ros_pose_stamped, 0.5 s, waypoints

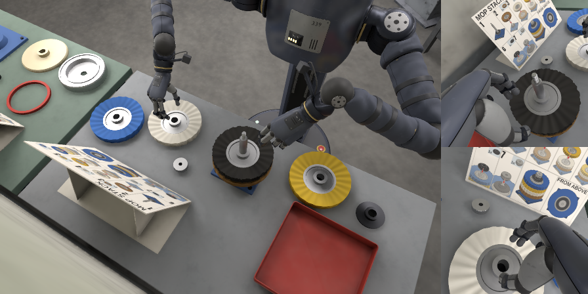R 435 -335 91, 2 29 -96, 100 -6 0, 54, tips 15 12 124, 23 81 125, 6 81 125, -10 40 66, -21 39 60. L 454 53 233, -15 -23 -96, -85 52 1, 54, tips 15 -13 124, 24 -81 125, 6 -81 125, -10 -40 66, -21 -39 59. Base. Camera 948 176 994, -44 -27 -86, -48 88 -3
right_pose: {position: {x: 0.4346, y: -0.3345, z: 0.0915}, orientation: {x: -0.720, y: -0.678, z: -0.108, w: 0.100}}
right_gripper: {position: 0.0536}
right_thumb: {thumb_x: 0.0151, thumb_y: 0.0123, thumb_z: 0.1241}
right_index: {index_x: 0.0235, index_y: 0.0805, index_z: 0.1251}
right_middle: {middle_x: 0.0064, middle_y: 0.0813, middle_z: 0.1253}
right_ring: {ring_x: -0.0098, ring_y: 0.0402, ring_z: 0.0663}
right_little: {little_x: -0.0215, little_y: 0.0391, little_z: 0.0597}
left_pose: {position: {x: 0.4541, y: 0.0525, z: 0.2334}, orientation: {x: 0.485, y: -0.864, z: 0.065, w: 0.120}}
left_gripper: {position: 0.0536}
left_thumb: {thumb_x: 0.0151, thumb_y: -0.0125, thumb_z: 0.1243}
left_index: {index_x: 0.0237, index_y: -0.0811, index_z: 0.1253}
left_middle: {middle_x: 0.0065, middle_y: -0.0812, middle_z: 0.1252}
left_ring: {ring_x: -0.0099, ring_y: -0.0401, ring_z: 0.0663}
left_little: {little_x: -0.0211, little_y: -0.0386, little_z: 0.0592}
base: {forward: 0.0000, left: 0.0000, turn_left: 0.000}

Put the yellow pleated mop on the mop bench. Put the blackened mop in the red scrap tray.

right_pose: {position: {x: 0.4345, y: -0.3344, z: 0.0916}, orientation: {x: -0.720, y: -0.678, z: -0.109, w: 0.100}}
right_gripper: {position: 0.0535}
right_thumb: {thumb_x: 0.0152, thumb_y: 0.0121, thumb_z: 0.1241}
right_index: {index_x: 0.0234, index_y: 0.0805, index_z: 0.1251}
right_middle: {middle_x: 0.0063, middle_y: 0.0815, middle_z: 0.1249}
right_ring: {ring_x: -0.0098, ring_y: 0.0403, ring_z: 0.0664}
right_little: {little_x: -0.0211, little_y: 0.0386, little_z: 0.0595}
left_pose: {position: {x: 0.4768, y: -0.0260, z: 0.2442}, orientation: {x: 0.479, y: -0.865, z: 0.070, w: 0.128}}
left_thumb: {thumb_x: 0.0152, thumb_y: -0.0121, thumb_z: 0.1247}
left_index: {index_x: 0.0237, index_y: -0.0813, index_z: 0.1253}
left_middle: {middle_x: 0.0064, middle_y: -0.0808, middle_z: 0.1253}
left_ring: {ring_x: -0.0097, ring_y: -0.0401, ring_z: 0.0667}
left_little: {little_x: -0.0208, little_y: -0.0386, little_z: 0.0592}
